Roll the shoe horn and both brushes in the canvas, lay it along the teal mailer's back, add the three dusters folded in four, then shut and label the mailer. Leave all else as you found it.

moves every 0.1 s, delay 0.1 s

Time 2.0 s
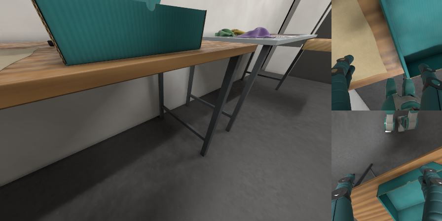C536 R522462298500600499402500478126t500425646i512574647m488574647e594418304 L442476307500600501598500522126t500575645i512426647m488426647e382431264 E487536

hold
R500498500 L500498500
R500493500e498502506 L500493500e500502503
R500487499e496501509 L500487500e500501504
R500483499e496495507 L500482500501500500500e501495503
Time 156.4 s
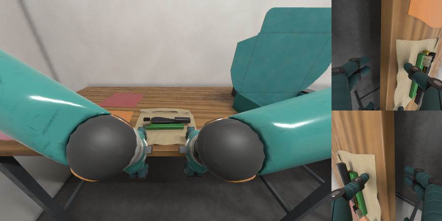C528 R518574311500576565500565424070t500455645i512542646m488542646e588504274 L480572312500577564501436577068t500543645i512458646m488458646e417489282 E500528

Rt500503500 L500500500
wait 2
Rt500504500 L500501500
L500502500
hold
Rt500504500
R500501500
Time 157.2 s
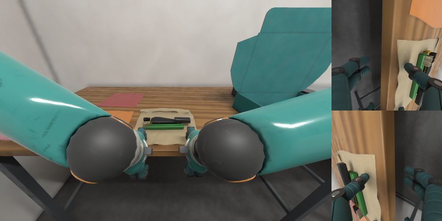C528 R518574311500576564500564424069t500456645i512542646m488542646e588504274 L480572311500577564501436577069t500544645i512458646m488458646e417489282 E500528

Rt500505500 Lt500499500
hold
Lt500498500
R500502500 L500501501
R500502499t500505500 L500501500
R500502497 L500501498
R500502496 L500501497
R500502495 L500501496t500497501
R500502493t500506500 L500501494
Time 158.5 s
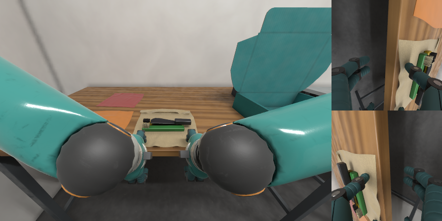C528 R518574307500576565500565424069t500456645i512542646m488542646e588505273 L480572308500576565500435576070t500546646i512458646m488458646e416491281 E500528

R500502492 L500501493
R500502492 L500501493t500494499
R500502492t500506500 L499501493
R500503492 L499502493
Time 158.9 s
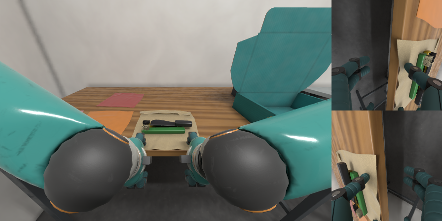C528 R518574304500576565500565424069t500456646i512542646m488542646e588506273 L481572305500576565501435576069t500544646i512458646m488458646e416492281 E500528

R500503492 L499502494t500495500
R500502492 L500501494
R501502493 L500501494
R500503495 L500502496
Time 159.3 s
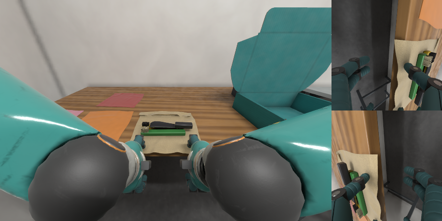C528 R518574302500576565500565424069t500456646i512542646m488542646e588506272 L480572303500576565501435576068t500544645i512458646m488458646e416493281 E500528

R500503496 L500502497e502499501
hold
hold
Rt500507500
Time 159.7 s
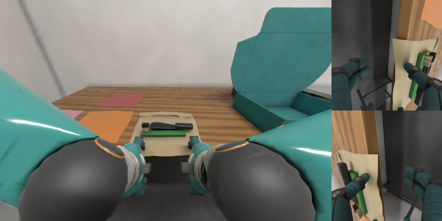C528 R518574301500576565500565424069t500456646i512542646m488542646e588507272 L481572302500576565500435576069t500544646i512458646m488458646e417492281 E500528

hold
hold
Lt500494499
hold
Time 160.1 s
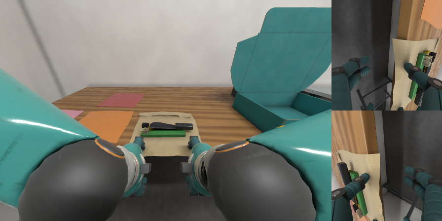C528 R518574301500576565500565424069t500456646i512542646m488542646e588507272 L481572302500576565500435576068t500544646i512458646m488458646e417492281 E500528

hold
Lt500494500
L499501499
R500502497 L499502498
R500502496 L499502497
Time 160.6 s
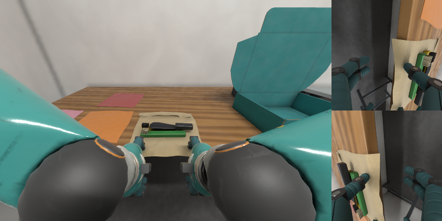C528 R518574301500576565500565424069t500456646i512542646m488542646e588507272 L480572301500576565500435576068t500543645i512458646m488458646e417492281 E500528

R501503496t500507499 L499502496t500495500
R501503497
L500502498
R500503498 Lt500496500
